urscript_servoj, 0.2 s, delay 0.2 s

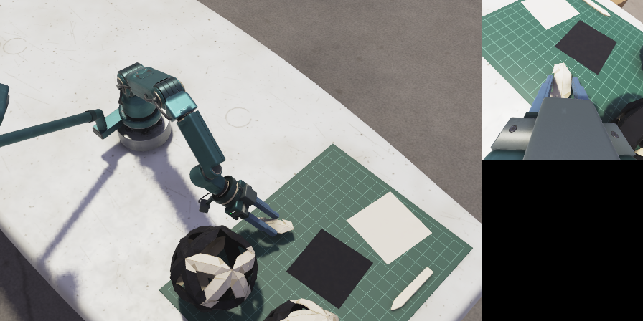R joints 12 52 71 57 36 -89, 477 -4 769, 60 38 -71, 57 -82 4, 38. Camera 917 -587 2027, -40 43 -81, 73 68 0
servoj([0.2041, 0.9088, 1.2322, 0.9926, 0.6306, -1.5570])
rq_move(134)

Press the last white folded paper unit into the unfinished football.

servoj([0.2020, 0.8841, 1.2225, 0.9552, 0.6491, -1.5089])
rq_move(136)
